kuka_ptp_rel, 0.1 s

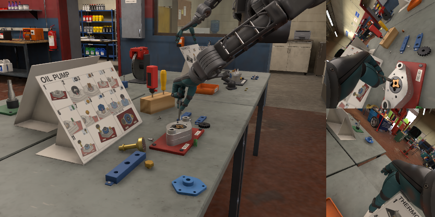R joints 14 147 -41 142 83 -8 46, 355 -418 309, 0 0 -100, 100 0 0, 96, tips 15 -12 123, 21 106 124, 4 106 125, -13 107 122. L joints 49 104 -87 109 154 -29 -109, 374 475 134, 25 0 -97, -54 83 -14, 0, tips 17 -36 124, 18 -56 126, 7 -45 63, -10 -43 55. Torso joints 441. Base. Camera 363 1449 417, 7 -95 -29, -100 -8 1

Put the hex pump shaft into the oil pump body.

R: PTP_REL {A1 -0.02, A2 0.06, A3 -0.03, A4 0.00, A5 0.08, A6 0.06, A7 -0.09}
L: PTP_REL {A1 0.16, A2 -0.22, A3 -0.54, A4 0.04, A5 0.43, A6 0.71, A7 -0.59}
